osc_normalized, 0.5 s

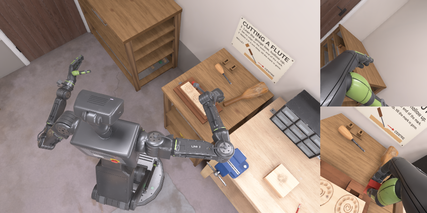R 465 -469 995, 9 -1 -100, 79 -61 8, 7, tips 14 36 123, 17 59 125, 4 59 125, -12 53 121, -28 55 109. L 457 343 1097, 71 -71 5, -70 -71 -10, 96, tips 15 12 123, 21 -106 124, 4 -106 125, -13 -107 122, -28 -104 102. Base. Camera -230 -340 2278, 40 12 -91, 25 -97 -2

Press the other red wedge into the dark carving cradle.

[0.081, 0.085, -0.189, 0.055, 0.018, 0.057, 1.00, 0.000, 0.000, 0.000, 0.000, 0.000, 0.000, 0.000, 0.000, 0.000, 0.000, 0.000, 0.000, 0.000, 0.000, 0.000, 0.002, 0.000, -0.001, 0.000, 0.000, 0.000, -1.00, 0.000, 0.000, 0.000, 0.000, 0.000, 0.000, 0.000, 0.000, 0.000, 0.000, 0.000, 0.000, 0.000, 0.000, 0.000, 0.000, 0.000, 0.000]
